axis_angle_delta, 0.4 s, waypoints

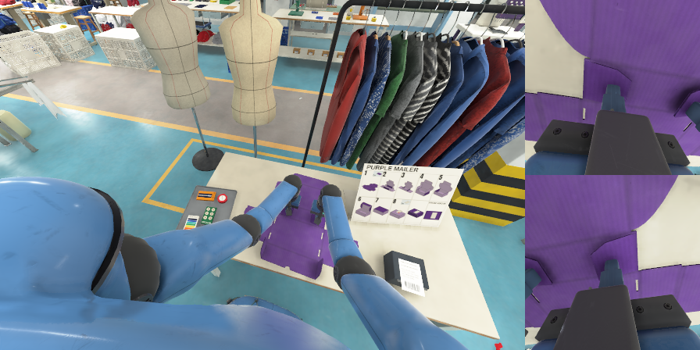R 583 -87 29, 0 1 -100, 0 -100 -1, 0. L 588 61 22, 0 -2 -100, -1 -100 2, 0. Camera 98 26 882, 60 21 -77, 33 -94 0

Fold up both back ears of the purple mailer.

right position: 0.3 0.2 -0.5; rotation: 0.97 0.12 0.22 0.3
left position: -0.1 0.0 -1.0; rotation: 0.42 0.76 0.49 0.2; gripper: 0.0
